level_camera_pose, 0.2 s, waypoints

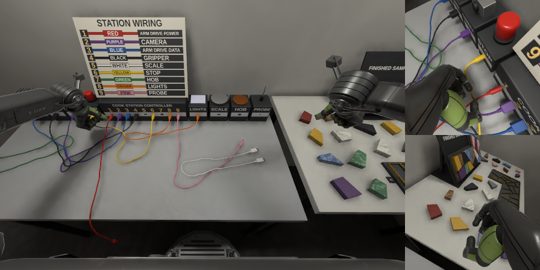R 420 391 383, -4 94 34, 100 0 9, 11, tips 17 28 106, 18 65 108, 7 43 74, -10 40 66, -22 39 59. L -445 522 492, 40 87 30, 92 -40 -6, 11, tips 17 -29 106, 18 -65 108, 7 -44 74, -10 -40 66, -21 -39 59. Base. Head 0 51. Camera 1415, 0 78 62, 100 0 0
R605598346496594534600500509011t500500500i500500500m500500500r500500500l500500500 L389631373540587530592460494011t500500500i500500500m500500500r500500500l500500500 B500500500 E500500

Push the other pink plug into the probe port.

R605598346496594534600501509010t500501500i501500500r500501500l501500499 L393634375541587528591460489011t500500499m500500499l500499500
